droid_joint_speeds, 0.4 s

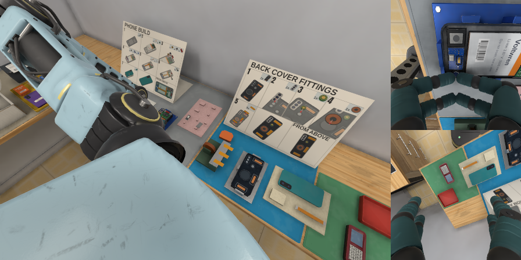R joints 106 31 -91 74 -79 101 134, 544 -166 332, 0 0 -100, 0 100 0, 112, tips 19 -66 131, 19 66 131, -19 66 131, -19 -66 131. L joints 42 120 -104 116 -64 27 -7, 153 489 22, 9 -20 -98, 91 41 0, 1, tips 19 8 108, 19 -9 108, -19 -7 108, -19 7 108. Torso joints 737. Base. Head 58 55. Camera 90 60 624, 30 49 -82, 85 -53 0

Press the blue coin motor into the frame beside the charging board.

[0.00, -0.01, 0.00, -0.01, 0.00, 0.00, 0.00, 0.00, 0.000, 0.000, 0.000, 0.000, 0.000, 0.000, 0.000, 0.000, 0.000, 0.000, 0.000, 0.000, -0.01, -0.04, -0.01, -0.02, 0.00, -0.02, 0.01, 1.00, 0.000, 0.000, 0.000, 0.000, 0.000, 0.000, 0.000, 0.003, -0.001, 0.000, -0.003, -0.001, -0.001, 0.000, 0.000, 0.000, 0.00, 0.00]
